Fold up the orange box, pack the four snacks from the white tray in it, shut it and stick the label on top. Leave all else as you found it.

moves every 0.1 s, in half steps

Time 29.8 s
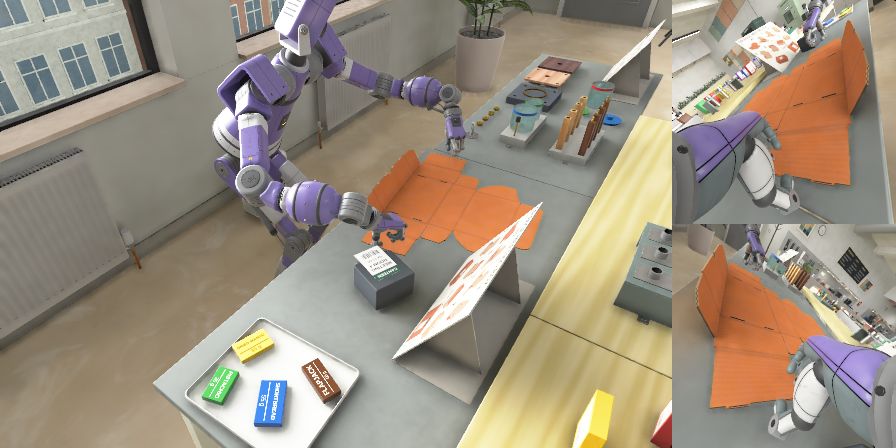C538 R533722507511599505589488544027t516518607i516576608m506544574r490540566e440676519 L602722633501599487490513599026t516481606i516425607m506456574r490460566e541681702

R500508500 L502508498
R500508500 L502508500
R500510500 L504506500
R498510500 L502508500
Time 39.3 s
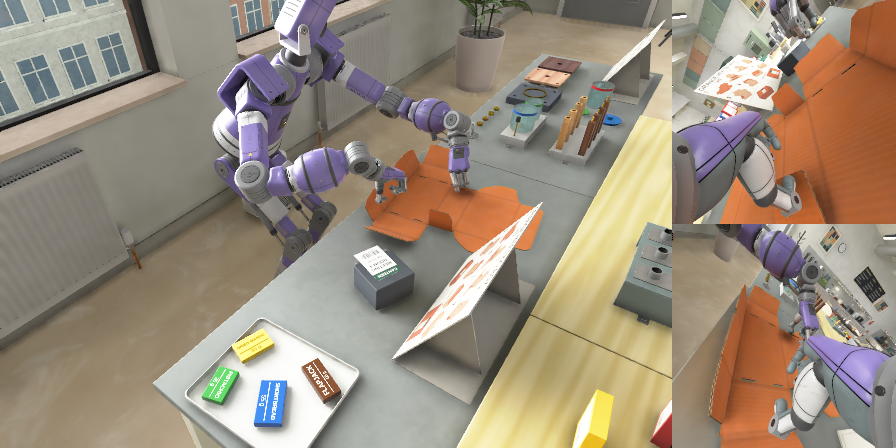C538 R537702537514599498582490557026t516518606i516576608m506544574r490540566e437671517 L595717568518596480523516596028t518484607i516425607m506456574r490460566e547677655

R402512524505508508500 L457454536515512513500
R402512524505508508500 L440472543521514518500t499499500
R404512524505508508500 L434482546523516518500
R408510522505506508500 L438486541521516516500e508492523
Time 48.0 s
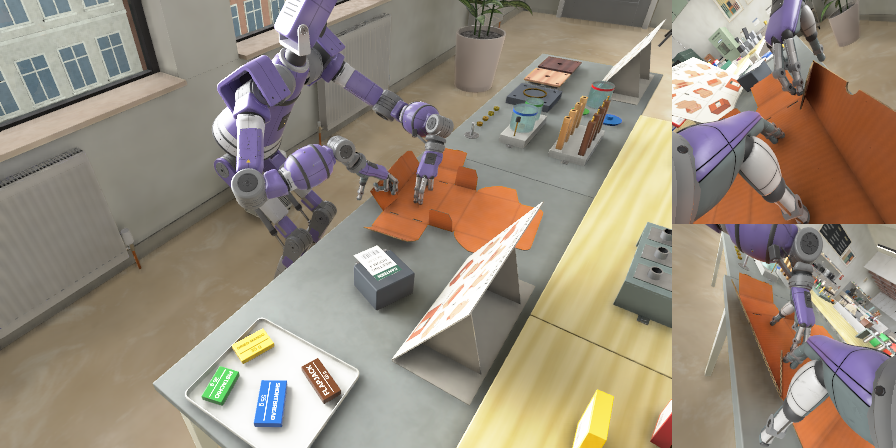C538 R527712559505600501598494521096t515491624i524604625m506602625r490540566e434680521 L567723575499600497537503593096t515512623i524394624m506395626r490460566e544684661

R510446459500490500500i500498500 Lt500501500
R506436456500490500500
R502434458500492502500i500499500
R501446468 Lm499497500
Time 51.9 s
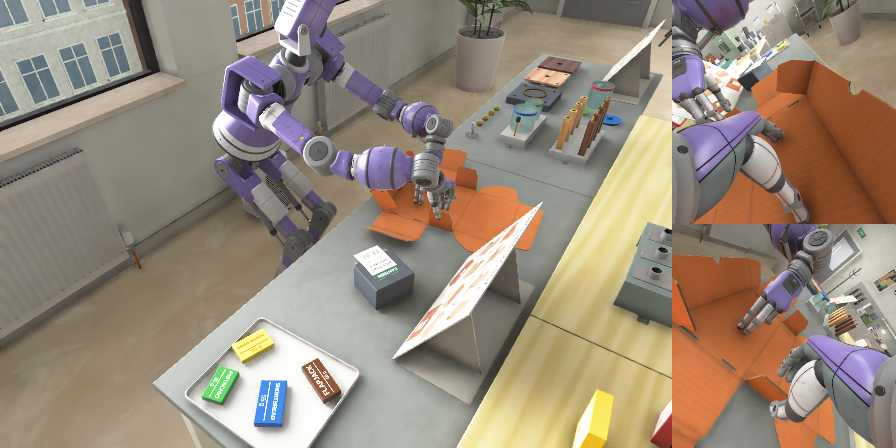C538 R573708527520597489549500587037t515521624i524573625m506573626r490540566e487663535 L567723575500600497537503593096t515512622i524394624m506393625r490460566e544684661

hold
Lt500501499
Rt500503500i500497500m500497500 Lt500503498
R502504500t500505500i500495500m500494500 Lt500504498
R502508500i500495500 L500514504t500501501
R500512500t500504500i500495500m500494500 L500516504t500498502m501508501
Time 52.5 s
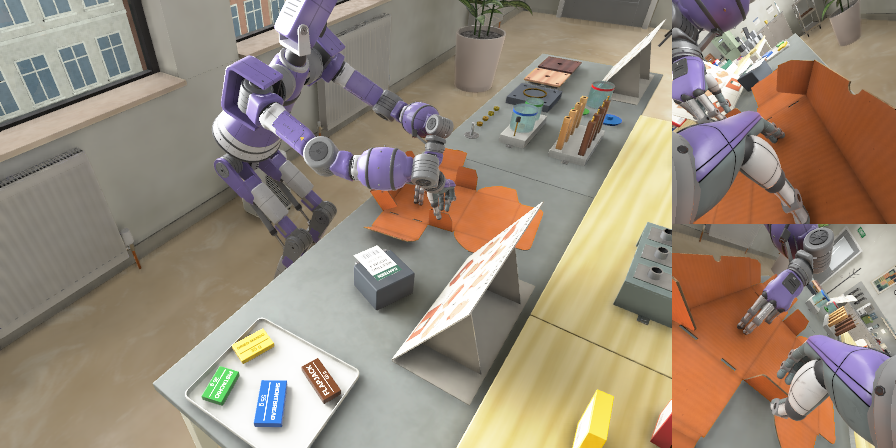C538 R573708527520597489549500587029t515525624i524569625m506568626r490540566e487663535 L567723575500600497537503593096t515515621i524394624m507393625r490460566e544684661

R500514500t500503500i500495500m500494500 L499518506
R500514500t500503500i500495500m500494500 L499520506m500509502
R502510500t500504500i500495500m500494500 L499520506t501497501
R502506500t500504500i500495500m500494500 L499522506
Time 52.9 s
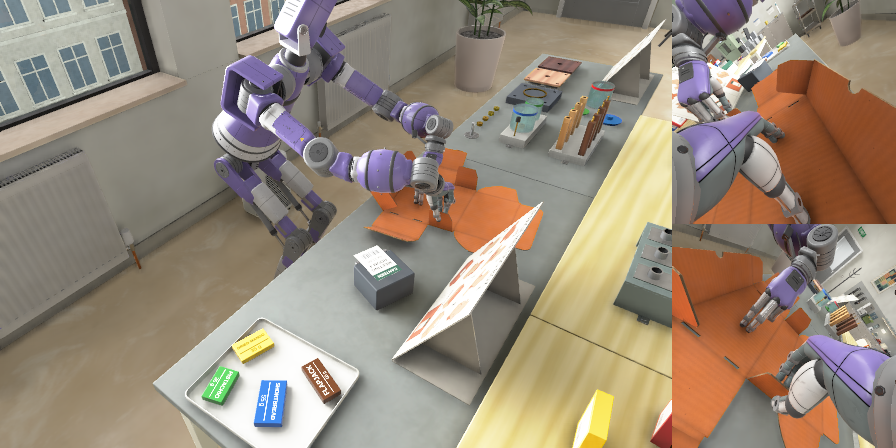C538 R573711527520597489549500587019t515528624i524563626m506561626r490540566e487664535 L567724575500600497537503593096t515515622i524394624m506393625r490460566e544684661

Rt500504500i500495500m500494500 Lt501496501
Rt500504500i500494500m500494500
Rt499504500i500494500m500494500 Lt501495502
Rt499504500i500494499m500495499
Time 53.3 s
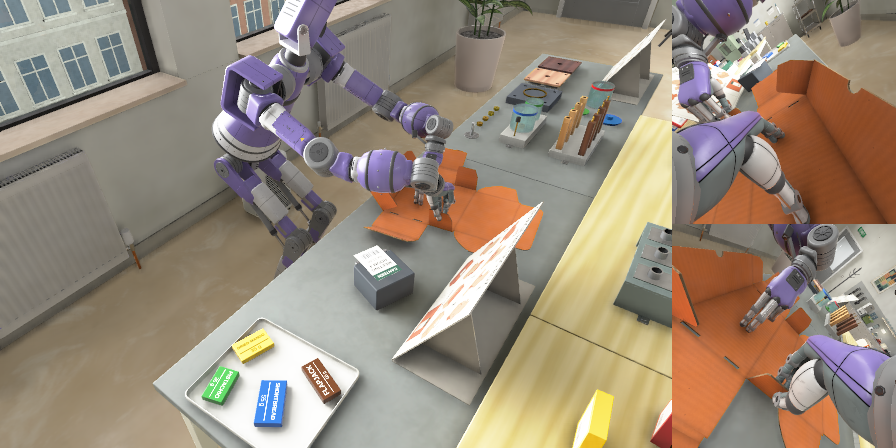C538 R573711528520597489549500587007t515533624i524556626m506554626r490540566e487664535 L567724575500600496537504593096t515514622i524394624m506393625r490460566e544684661

Rt500504500i500494499 Lt501495502
Rt500505500i500496500
Rt500504499i500499500m500498499 Lt501494501m500510503
R496498502t501511496i498496498m499494497r500500497 Lt501495501
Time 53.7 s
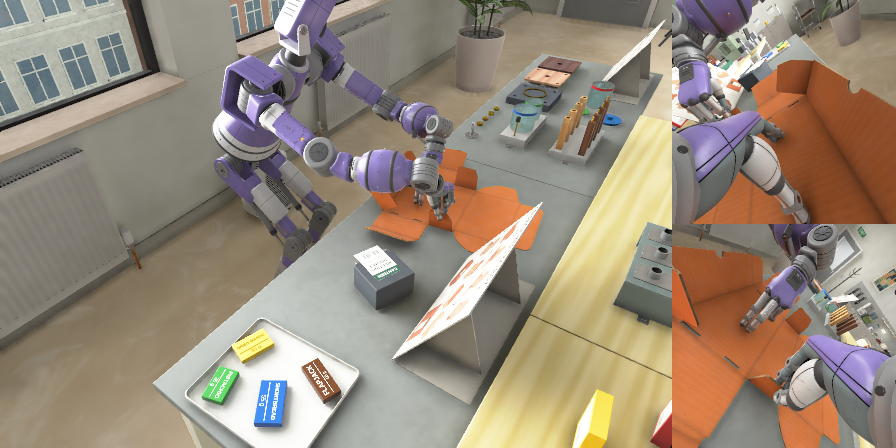C538 R573711528520597489549500587001t515536625i524552626m506552625r490540566e487664535 L567724575500600497537503593096t515513622i524394624m506393625r490460566e544684661

R490496505498500498500t502519492i497492496m499490495 Lt501496501
R479490510496500496500t503520492i498491496r500500497e456518470 Lt500499500m500511503
R471488515497500494500t503520492i498490496m499489495r500500497 Lt500502499
R464490521497500494500r500500497 Lt500503499
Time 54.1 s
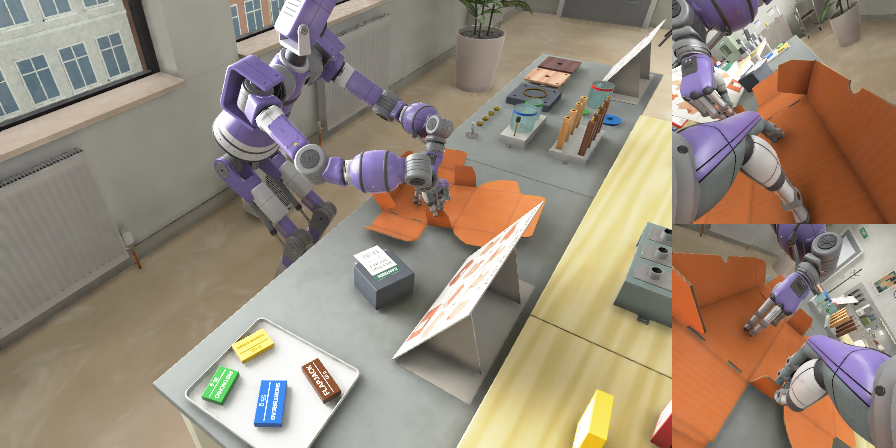C538 R569709530523596486549501587000t515537624i523551625m507550625r490540563e479668530 L567724575499600496537504593096t515513621i524394624m508393625r490460566e544684661

R464494523497500494500i498491496r500500497 Lt500503499
R464498527497500494500i498492496r500500497
R466502527499500494500
R472506522500498496500i498493497m499492496r500501497 Lt500501500m496510502
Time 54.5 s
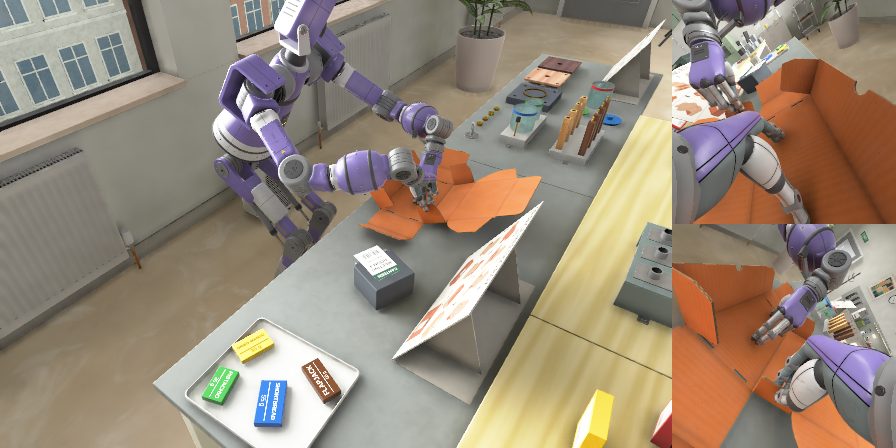C538 R562708535529594483550500587000t514537624i523550624m506549625r490540559e468673526 L567724575499600495538505592096t515516620i524394624m510394625r490460566e544684661

R481510514 Lm495509502
R489510509500500502500
Rt505521492r500501499 Lm494509502
hold
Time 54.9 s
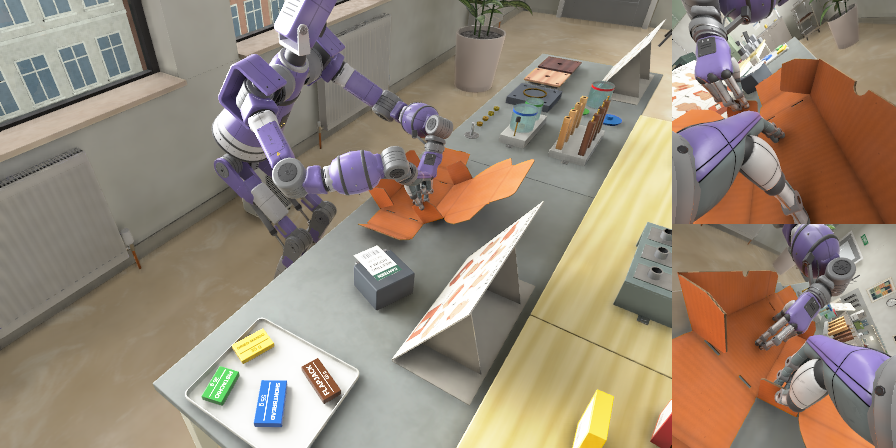C538 R560708536530594483549500587000t513537624i523550624m505549625r490542557e465674525 L567724575499600496538505592096t514517620i524394624m509394625r490460566e544684661

L506522505t501500500m493509502
R498508502502500502500
R495508506502504502500 Lt501499500m493508502
R489510511502506502500 Lm494507503
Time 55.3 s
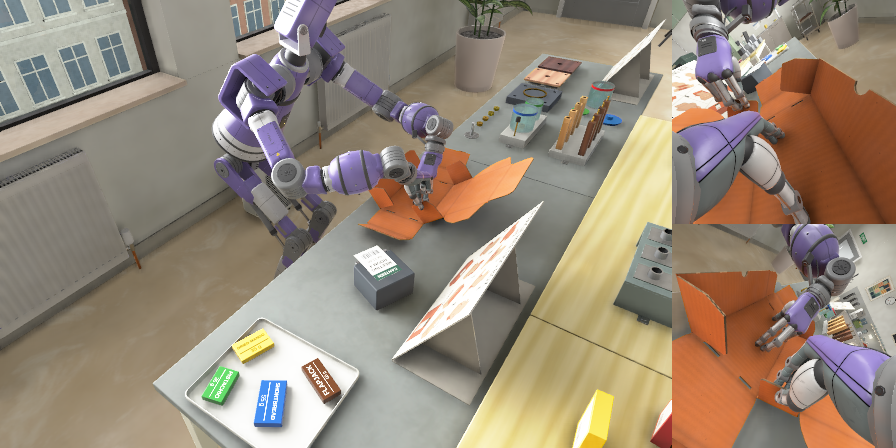C538 R559708537530594483550500586000t513537624i523550624m505549625r490542556e464674525 L567724575499600496538505592096t515517620i524394624m506396625r490460566e544684661

R480514516500508502500
R472518520500508500500 Lm497506503
R468526521498504498500
R468534519496502496500 Lm498505502
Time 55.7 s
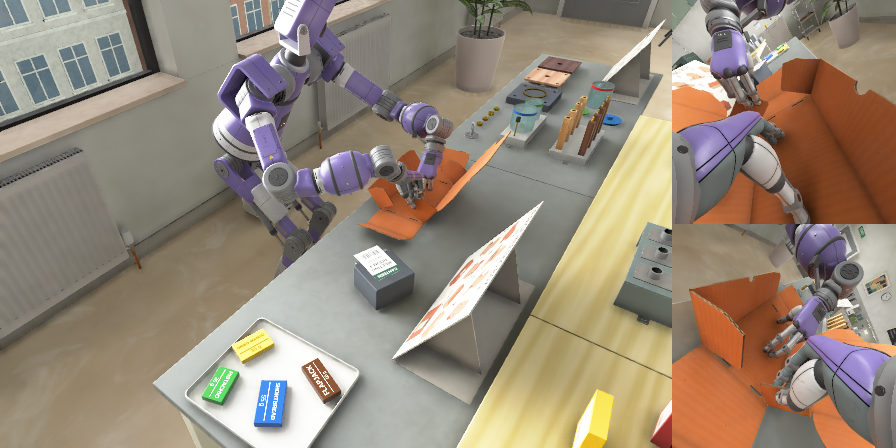C538 R554711541532593479554500584000t512537624i523550624m505550625r490542556e457677523 L567724575499600495538505593096t515516620i524394624m504395626r490460566e544684661

R472538518498500496500t507521492m500491495r500501499 Lm499505502
R477540514498500498500
R483536509
R490530505500500500500 Lm500504502
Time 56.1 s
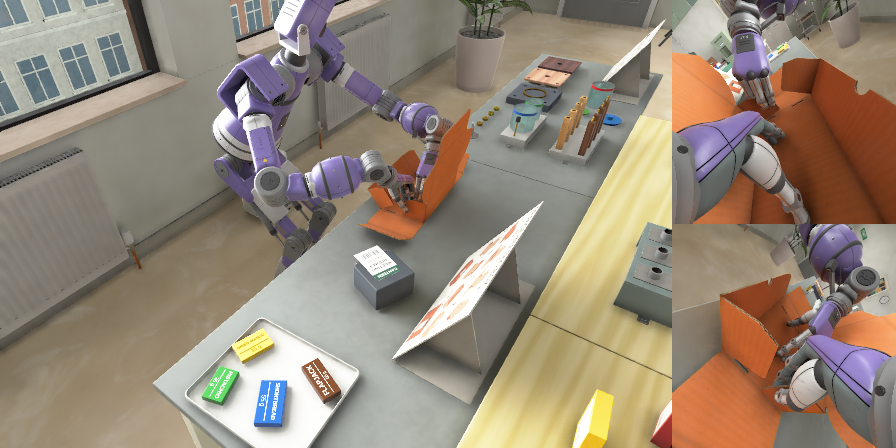C538 R550716544534591478555500584000t514537624i523550624m507550625r490543555e451680523 L567724575499600495537505593096t515515620i524394624m504395626r490460566e544684661

hold
Lm501504502
L502524504m501503502
Lm501503501
L500522504
L499510508
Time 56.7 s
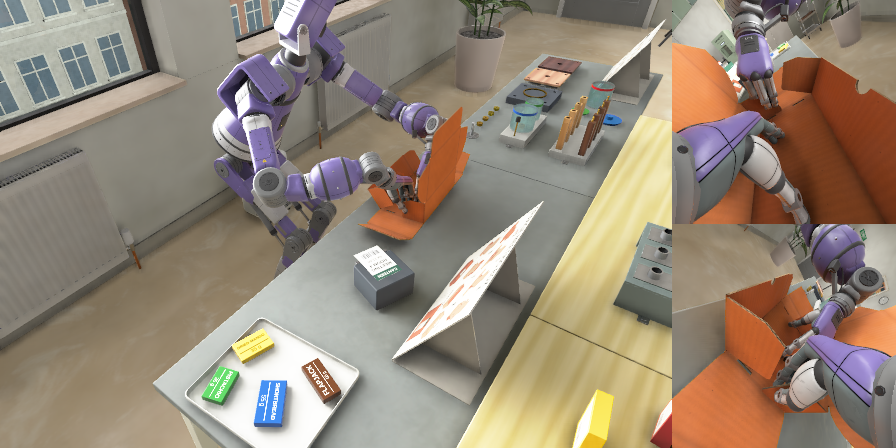C538 R549717544535591478554500584000t514537624i523550624m507550625r490543555e450681523 L567724575499600495537505593096t515515620i524394624m505394625r490460566e544684661

L499494512510504499500m501503502
L497468514508506499500t500499501
L497442516506506501500t500497502
L499436516502500504500t500497502m500498499
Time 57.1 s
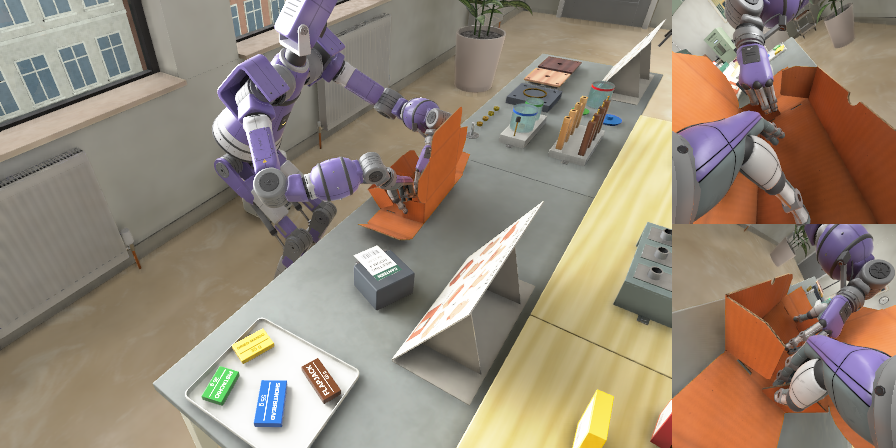C538 R549717544535591478554500584000t514537624i523550624m507550625r490543555e450681523 L567719577499600499539501592096t515515621i524394624m506397627r490460566e546682662

L503448516501492510500m500497498
L505462514501482516500t500499501
L507472513498474518500m500498499
L507478515498472520500
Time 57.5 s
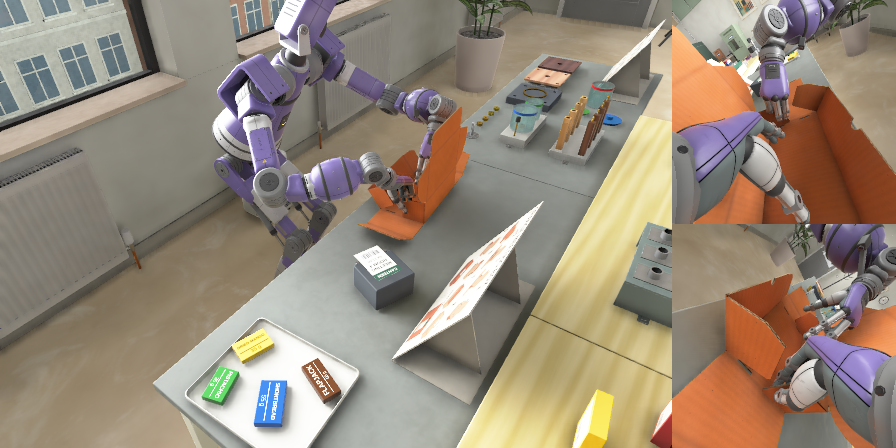C538 R549717544535591478554500584000t514537624i523550624m507550625r490543555e450681523 L567708581490599498528505596096t515512623i524394624m506394625r490460566e547680666

L509478515498472520500e504498526
L509478513498470520500
L509478515498470522500
L507478515498472522500
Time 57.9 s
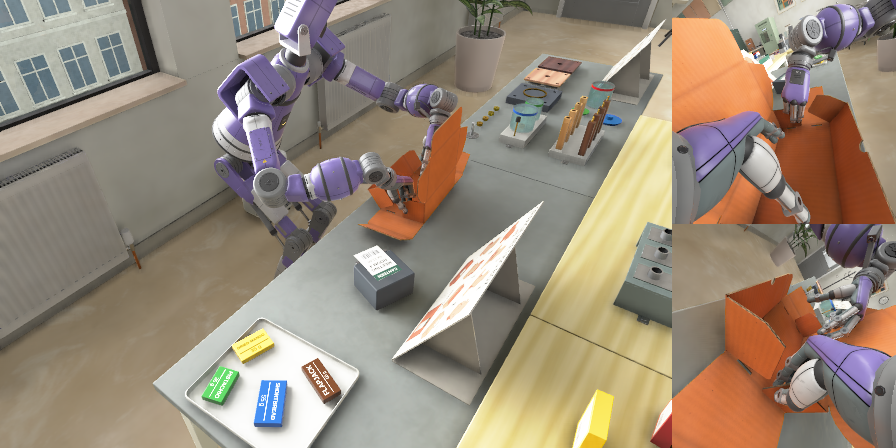C538 R549717544535591478554500584000t514537624i523550624m507550625r490543555e450681523 L568702584475597493505509599096t515512623i524394624m506394625r490460566e548680671

L509480515498472520500
Rt506521491 L511484517498470520500
L510488521498470520500
L512494523498472520500
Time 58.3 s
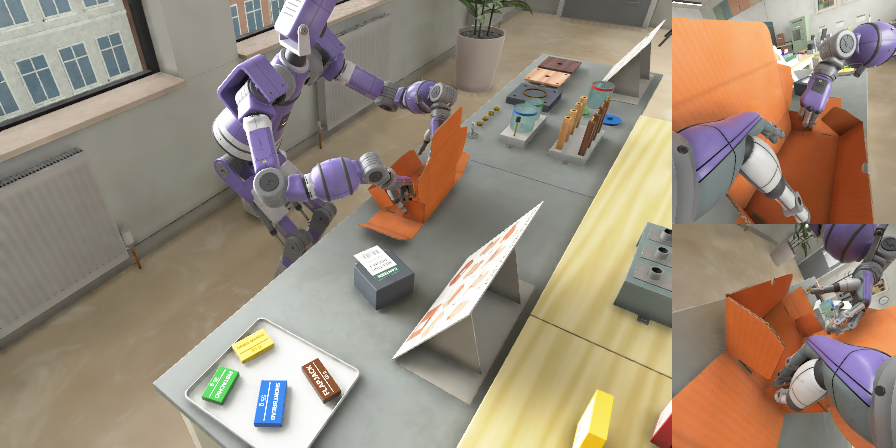C538 R549717544535591478554500584000t514537624i523550624m507550625r490543555e450681523 L569698588463592484482509598096t515512623i524394624m506394625r490460566e547682677

L514496525498472520500
L514500527498472520500
L514500527498472520500
L514500527498470522500
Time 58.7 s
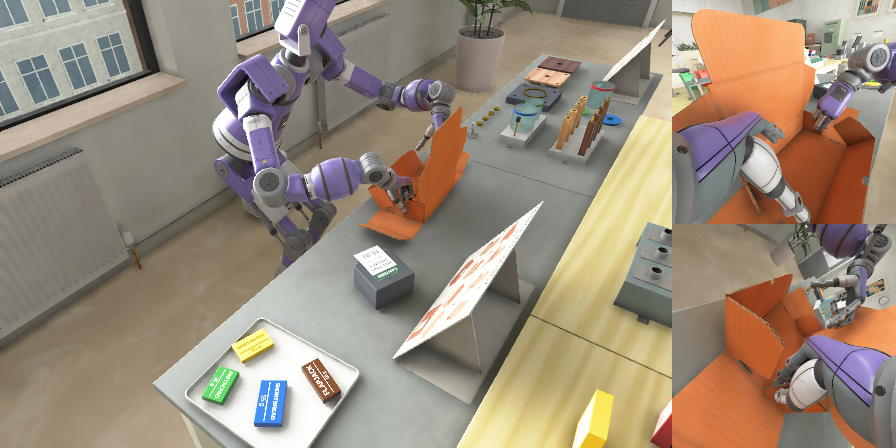C538 R549717544535591478554500584000t515537624i523550624m507550625r490543555e450681523 L572697593454585474460506591096t515512623i524394624m506394625r490460566e545684684

L514500527498470520500
L514500527498470520500
L514500525498472520500
L514502527498472522500
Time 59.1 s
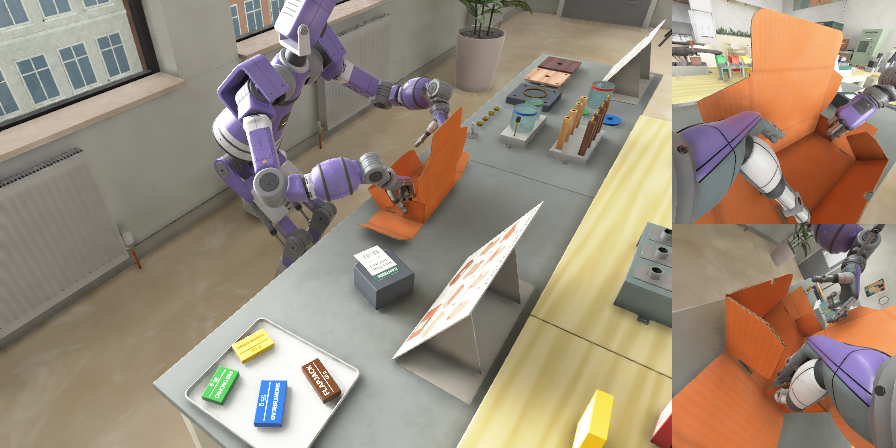C538 R549717544535591478554500584000t515537624i523550624m507550625r490543555e450681523 L575697599449577462440500580096t515512623i524394624m506394625r490460566e542686691

L514500527496472520500
L512502527498472520500
L510502525498472520500
L508510519498470520500
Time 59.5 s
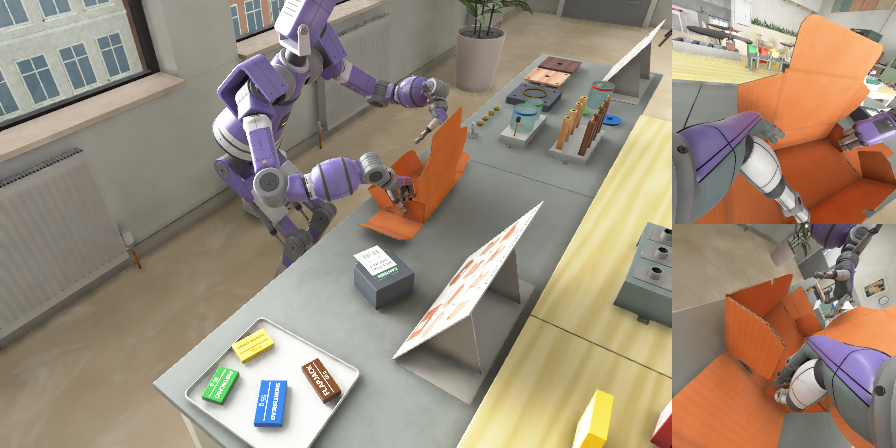C538 R549717544535591478554500584000t515537624i523550624m507550625r490543555e450681523 L577697604447568449425491566096t515512623i524394624m506394625r490460566e538687698

L505516512498472520500
L502524504498474518500
L500528498499480514500
L497526492499488510500
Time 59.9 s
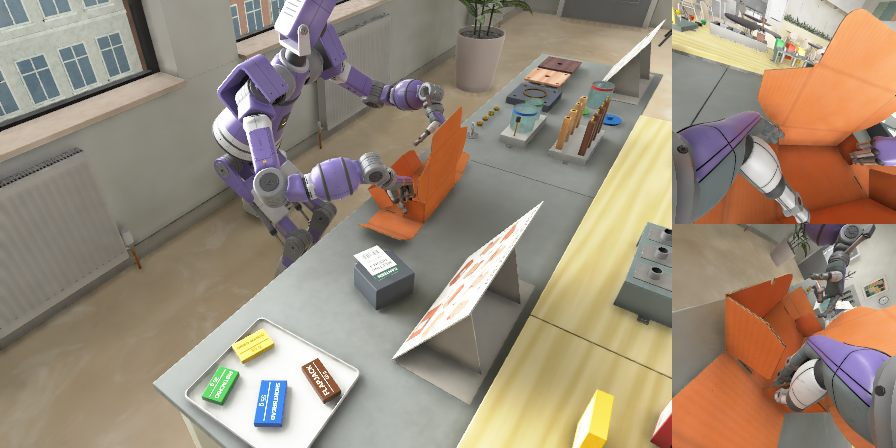C538 R549717544535591478554500584000t515537624i523550624m507550625r490543555e450681523 L578700605449562440416482552096t515512623i524394624m506394625r490460566e534690701

L493520487
L491516487500498500500
L493512489
L497508492
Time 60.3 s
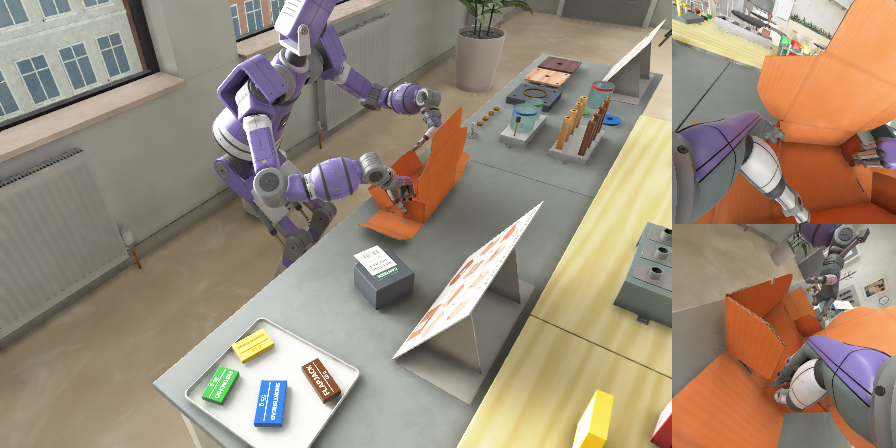C538 R549717544535591478554500584000t515537624i523550624m507550625r490543555e450681523 L576704603450560437415480548096t515512623i524394624m506393625r490460566e533692701

L498508496
hold
hold
Rt507521492m498491496 Li497500500
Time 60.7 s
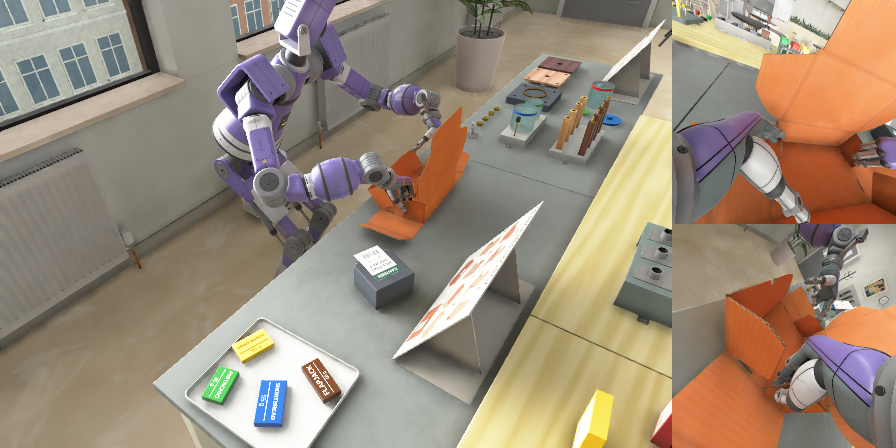C538 R549717544535591478554500584000t515537624i523550625m507550625r490543555e450681523 L576705602451560437415481548096t515512623i526394624m506393625r490460566e532692700

hold
hold
Re501512508 Li497500500
Re504528520 Li496500500
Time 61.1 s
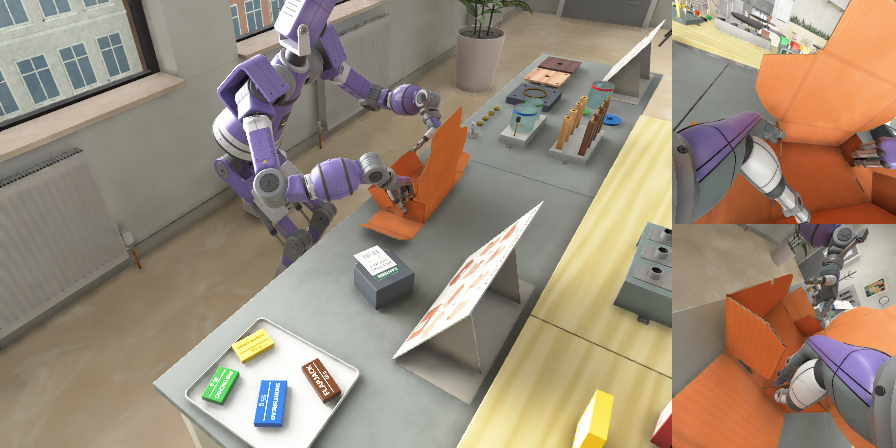C538 R549717544535591478554500584000t515538624i523550625m505550625r490543555e450682524 L576705602451560437415481548096t515512623i525394624m506393625r490460566e532692700

Re506538529
Re507540533
hold
hold
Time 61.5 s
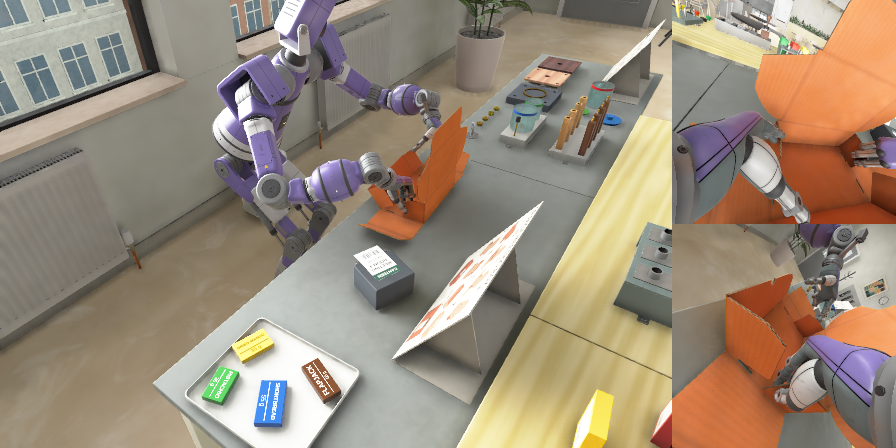C538 R549717544535591478554500584000t515538624i523550625m505551625r490543555e451688529 L576705602451560437415481549096t515512623i524394624m506393625r490460566e532692700

Re501508506 Li496499500
hold
Ri498492496m501491496
Rt506520492
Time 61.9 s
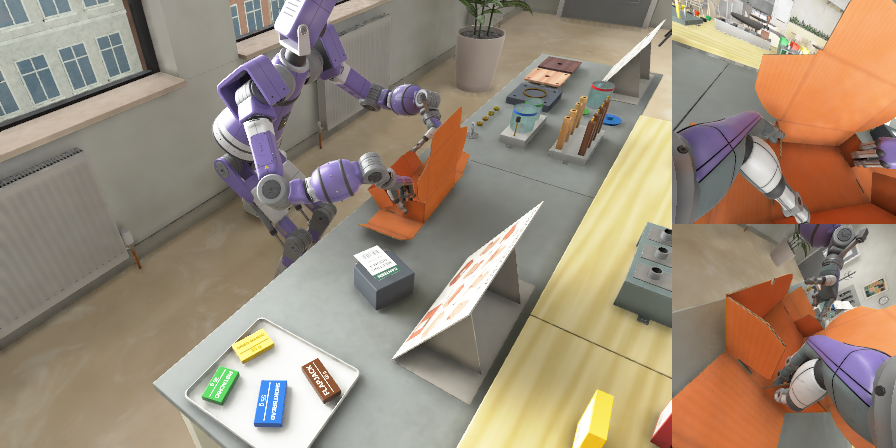C538 R549717544535591478554500584000t515538624i524550624m506551625r490543555e451689530 L576705602451560437415481549096t515512623i524395624m506394625r490460566e532692700

Rt503510497i499496498m500496498
R500506498t499500500i499500500m498500500
R500504498t500499500i500501500m498501500
R502500496t500498500i500502500m499501500 Li496498499m501500500
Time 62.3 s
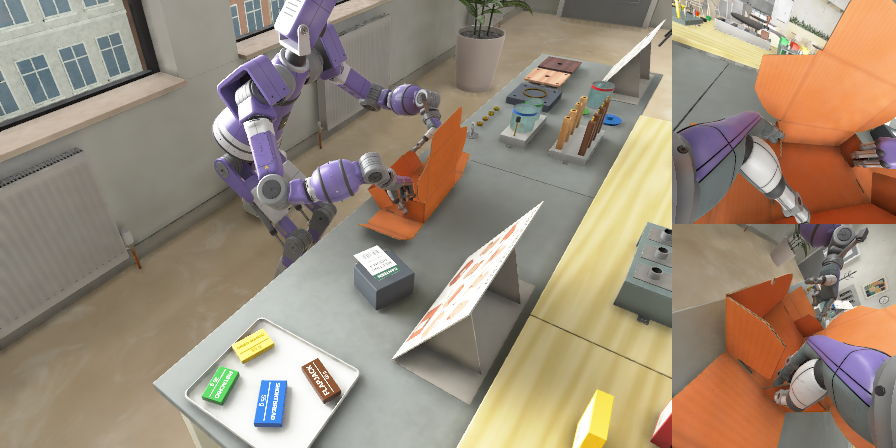C538 R549717544534591478554500584001t514536624i524551625m505552626r490543555e451689530 L576705602451560437415481549096t515512623i524395625m506394625r490460566e532692700

R504496496t500498500i500502500m499502500
R506492499t500497500i500504500m499503500
R504482500t500492500i500511501m500512500r500498504 Li495498499
R502468500t501487500i500516501m501517500r500497506
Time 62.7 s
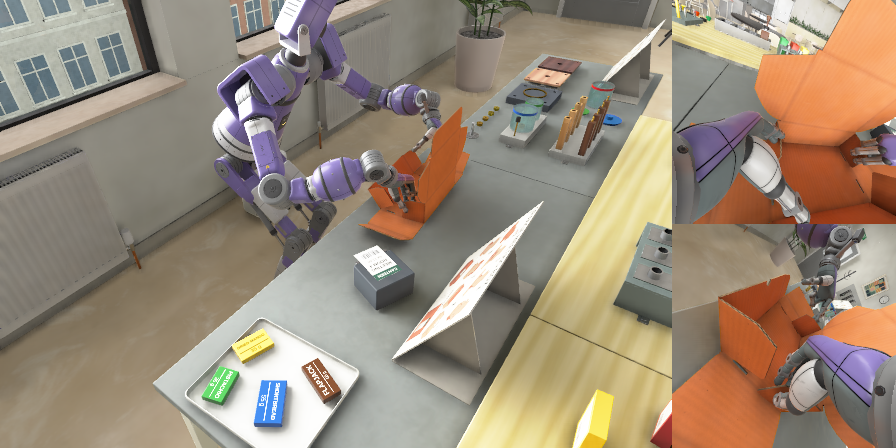C538 R550715544534591478554500584009t514532624i524556625m504556625r490543556e452688529 L576705602451560437415481549096t515512623i524395625m506394625r490460566e532692700

R498456498t501483500i500519501m501520500r500497507
R494450497502502500500t501482500i500519500m501519500r500499506
R484456499508506503500t500482500i500519500m501518500r500500504 Li495497499
R472470500516510503500t500482500i500519500m501518500r500500503 Lm501500501
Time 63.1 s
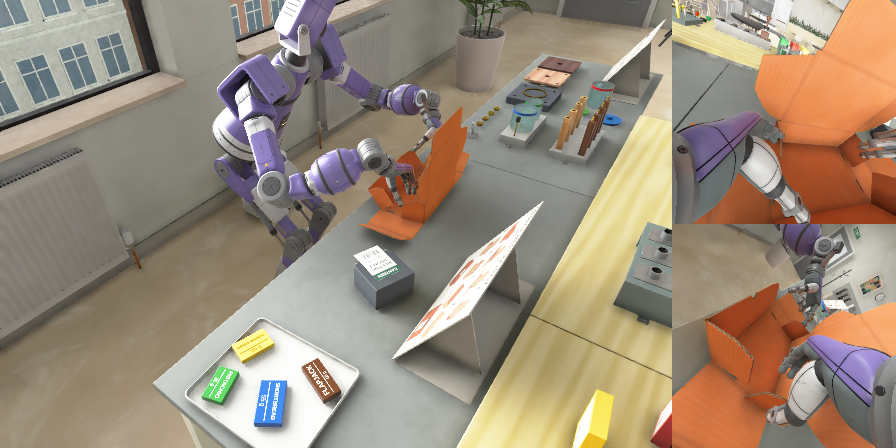C538 R547704544533592481557497582060t515509624i524583626m506583626r490540565e452685527 L576704602451560437415482549096t515512623i524394624m506393625r490460566e532692700

R460484497522516504500t500481500i500518500m501518500r500500502
R454492496524518506500t500484499i500514500m500516499
R452494498524518506500t500491500 Lm501501500
R452494498526518506500i500505500m500505500
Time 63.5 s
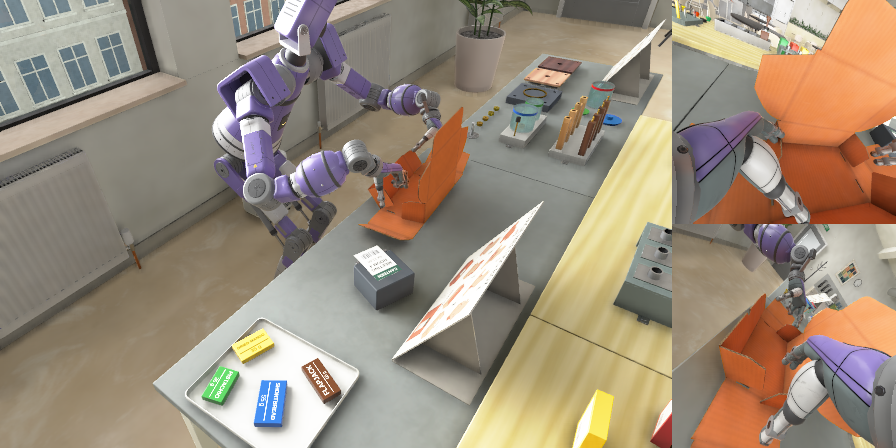C538 R538702543528596491566487574094t515491624i524600626m506601625r490540566e443685525 L576704602451560437415482549096t515512623i524393624m506393626r490460566e532692700

R450494496526518506500
R450494496526518506500 Li495499499
R450496496526518506500
R452496498524518506500 Li495500500
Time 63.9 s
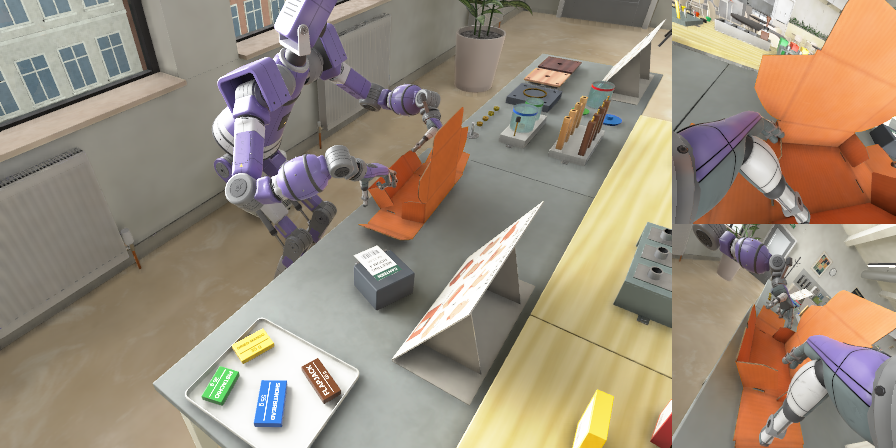C538 R526701543523597508578476558096t515491624i524602625m506603626r490540566e430685524 L576704602451560436415482549096t515512623i524393624m507393625r490460566e532692700

R454498502524518506500 Lm500501500
R455504508526518506500
R459512514526520506500 Lm500502500
R464518521524520504500
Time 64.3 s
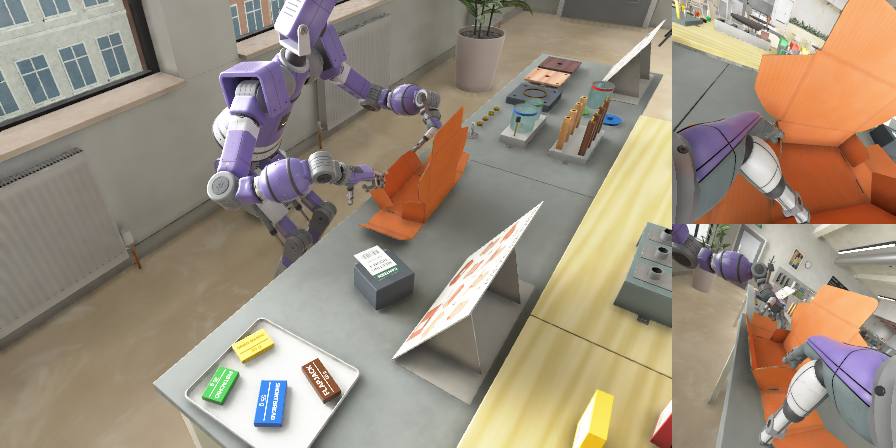C538 R517702545522595521585471544096t515491624i524602625m506602626r490540566e417684526 L576704602451560436415482549096t515512623i524394624m506393625r490460566e532692700

R468522523524518504500 Li495500500
R474522522522514506500
R484522519516512505500
R501520514510508503500
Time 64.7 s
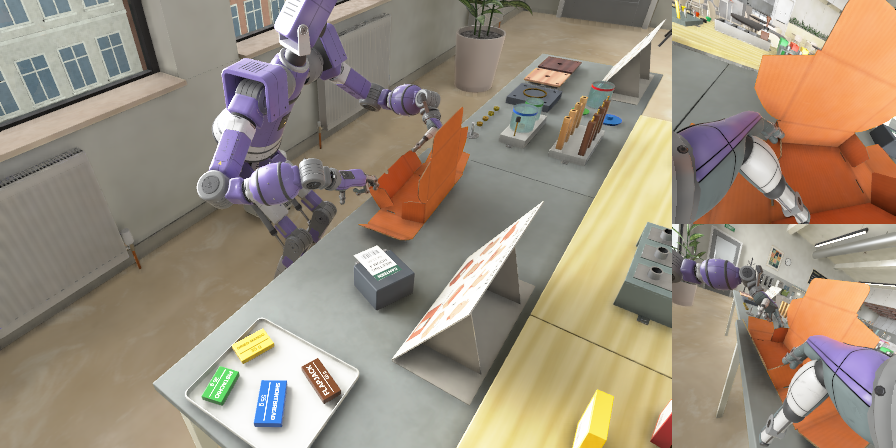C538 R511707551522592533591468528096t515491624i524602625m506602626r490540566e408686531 L576704602451560436415482549096t515512623i524394624m506394625r490460566e532692700

R513516509
R522508504 Lm501500500
R529502494
R531500487 Li495501500
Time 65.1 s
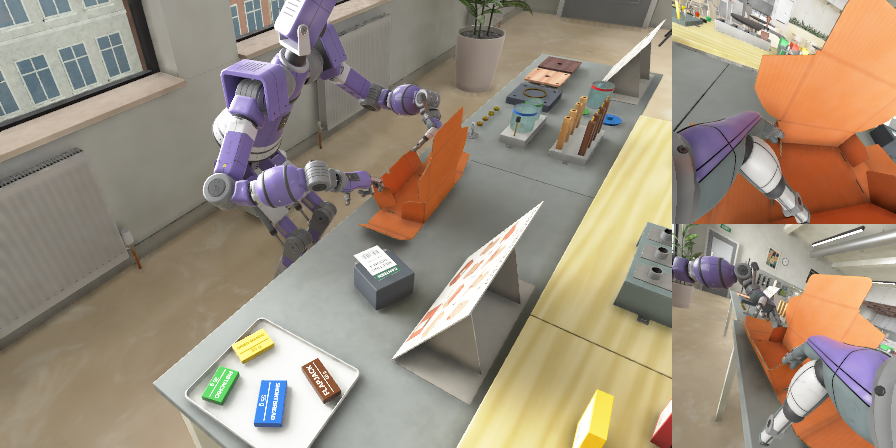C538 R515708551522591534591468527096t515491624i524602625m506602626r490540566e412688531 L576704602451560436415482549096t515512623i524394624m506394625r490460566e532692700

R532502483
R532504483500500500500i499500500
R534508481
R532510483i499499500
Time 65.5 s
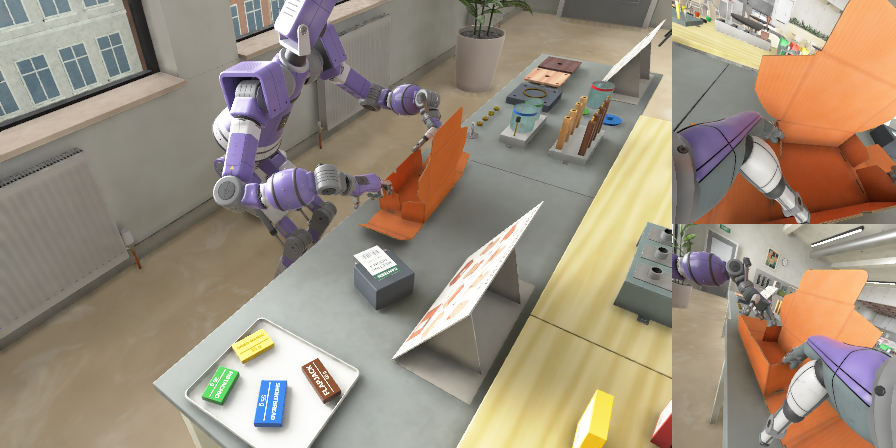C538 R523709547522591534591468527096t515491624i524603625m506602626r490540566e419690530 L576704602451560436415482549096t515512623i524394624m507394625r490460566e532692700

R525512484
R521512486 L500508500502500502500
R517510489 L500510500500500498500m500499500
R511508493i499498500 L498514502497500492500
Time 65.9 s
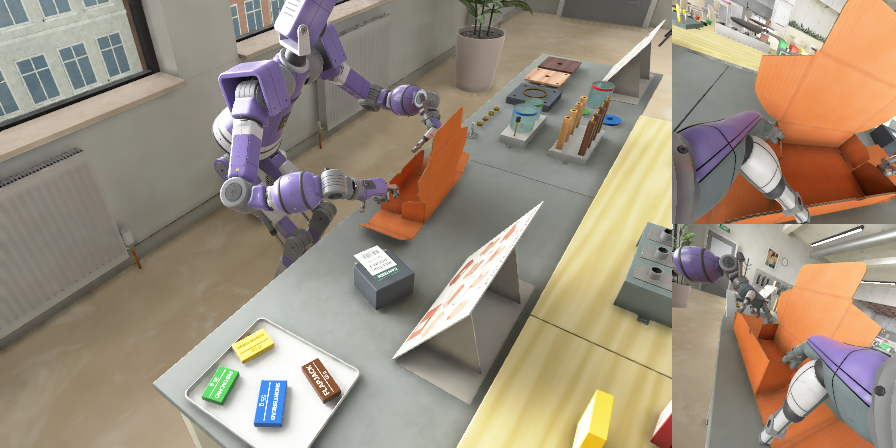C538 R527710545522591534591468527096t515491624i524603625m506602626r490540566e424691530 L576705602452560436414484549096t515512623i523394624m507394625r490460566e532692701

Ri498498501 L498516504495500488500
Ri498497501 L498518504493500485500
R500502500 L498518502493500487500i496501500
R500500500i498496501 L500516502495500490500
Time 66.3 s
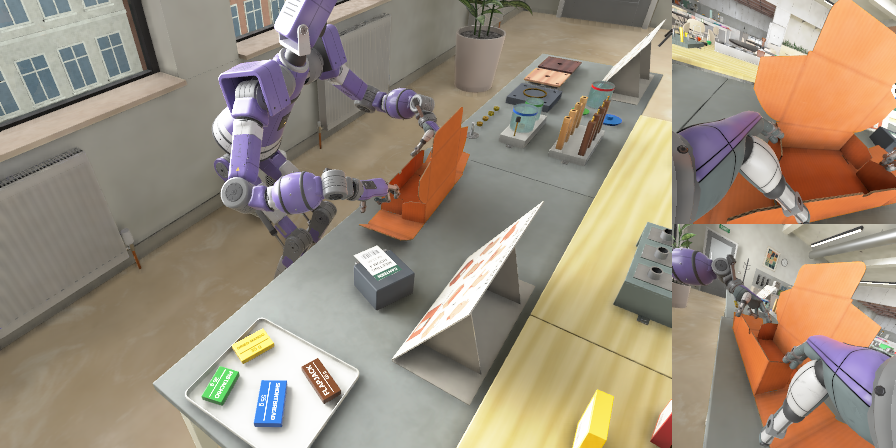C538 R527710545523591535591467527096t515491624i524604625m506602626r490540566e425691530 L576707603459561432413497549096t515512623i523393624m506394625r490460566e527695703

R498492498500502502500i498496501 L500512502499500494500
R493480493502504502500 Li497502500
R487472483504510502500 L500508500i497503500
R484470473508518503500i501501500 Lt499499500i497504501
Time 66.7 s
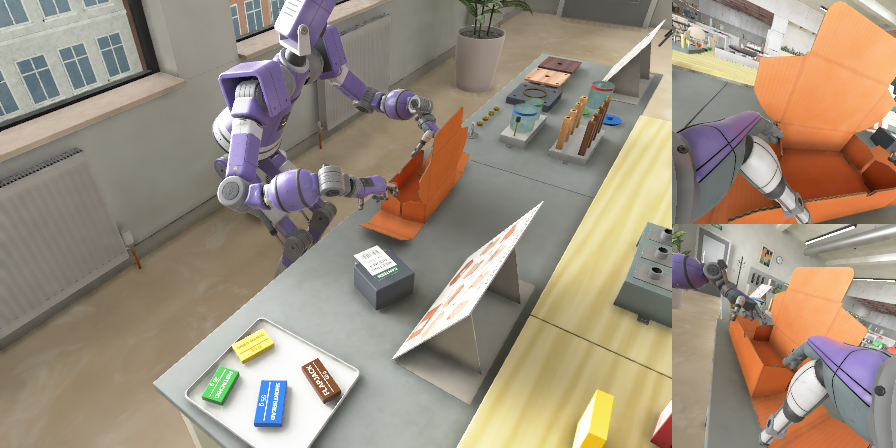C538 R525706542523591535592468521095t515491624i522600626m506602626r490540566e423690529 L576707603462561431413501549096t516513623i523393623m506393625r490460566e526696704

R483472462512526503500 Li497506502m500500501
R482478454514532503500i501502500 Li497508503
R478486452516534503500i501501500 Lt499497501i497509503
R476494452516532503500 Lt498496501i497509502
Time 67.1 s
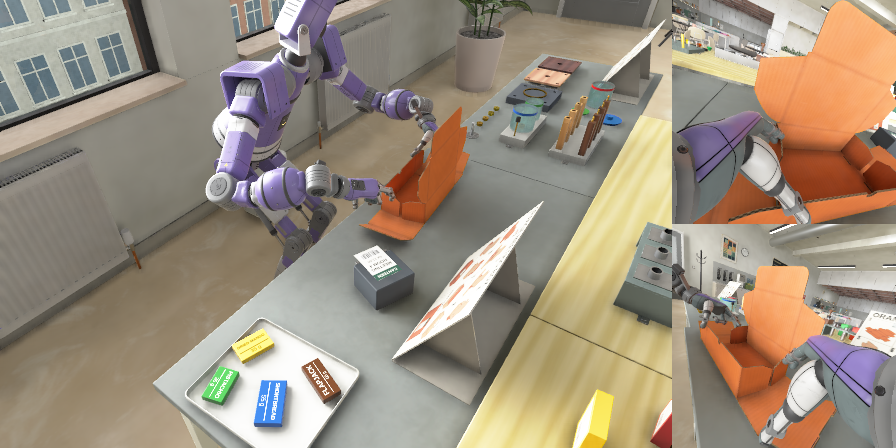C538 R521701533530587539595469496096t515491624i523602626m506602626r490540566e415686528 L576707603462561431413501549096t516514622i523396625m506393626r490460566e526696704

R472504451516534503500 Li498509502
R470512453516534503500 Lt498496501i498509502m500500499
R472518457514532503500 Li498508502
R474524458514534503500 Lt499496501i498508502
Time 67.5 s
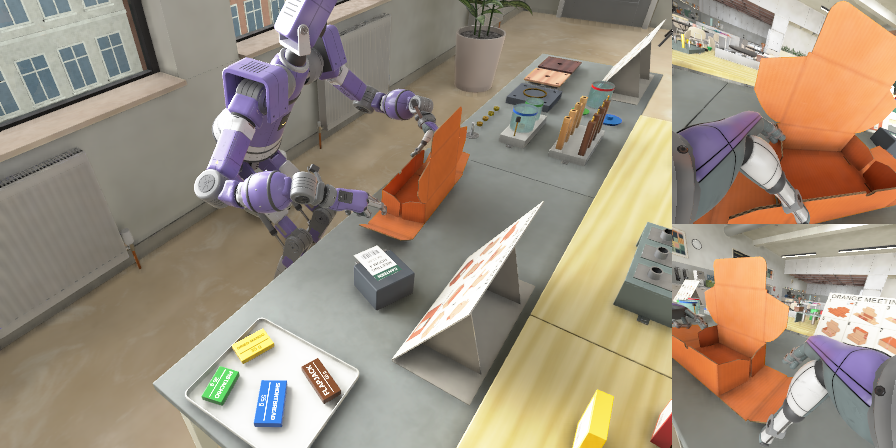C538 R515704523538583540591474469096t515491624i524602625m506602626r490540566e406686531 L576707603462561431413501549096t515513622i523399626m506394625r490460566e526696704

R475530462514534503500 Lt499496501i498508502
R477536468514532503500
R480534472514528503500
R488526481510520503500 Lt498498500
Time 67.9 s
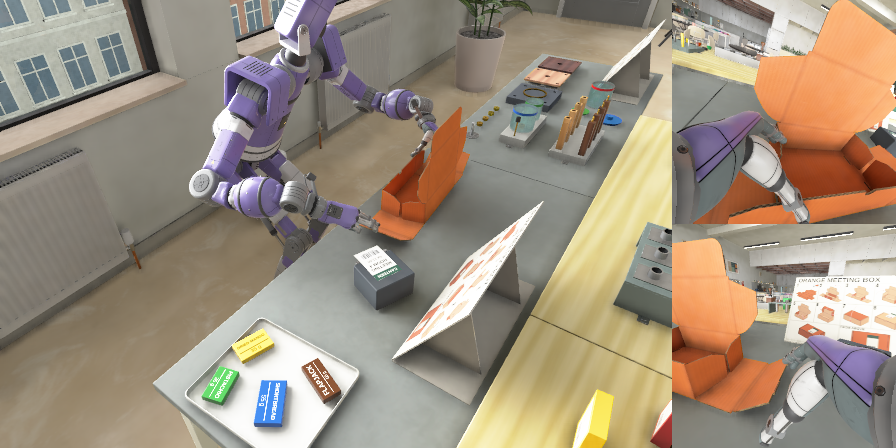C538 R511710517545580539583479449096t515491624i524602625m506602626r490540566e401688537 L576707603461561431413500549096t516512622i523405627m506393625r490460566e526696704

R493516489504512502500 Lt498501499i498500500
Lt497503498i498499499
R500502498 Li498498499m500501501
Li498497499
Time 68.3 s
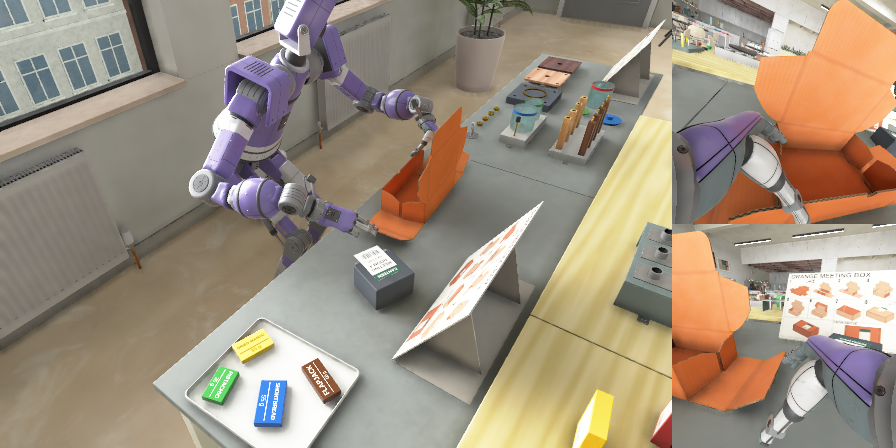C538 R510712515546580538580481444096t515491624i524602625m506602626r490540566e400689538 L576707603461561431413500549096t515517620i523405627m506393625r490460566e526696704

Li498498500
hold
Li498498499
Li498497499m501503501
